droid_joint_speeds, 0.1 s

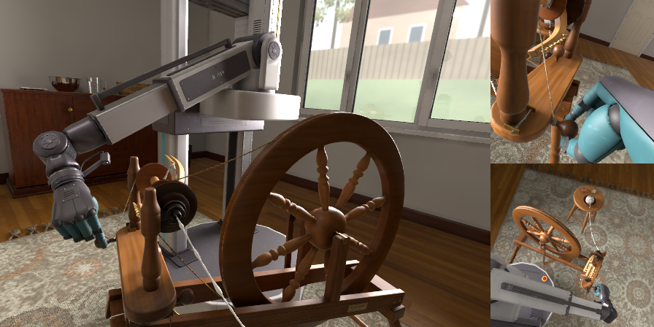R joints 95 63 175 47 -77 -86, 149 -547 573, 19 30 -94, 94 -33 9, 2, tips 10 29 121, 18 60 122, 7 32 75, -8 28 68, -17 30 59. Torso joints 532. Camera 717 -724 887, -66 71 -23, 72 69 7

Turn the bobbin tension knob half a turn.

[-0.24, 0.14, 0.024, -0.73, -0.02, 0.70, 1.00, 0.000, 0.000, 0.000, 0.000, 0.000, 0.000, 0.000, 0.000, 0.000, 0.000, 0.000, 0.000, 0.000, 0.000, 0.000, 0.000]
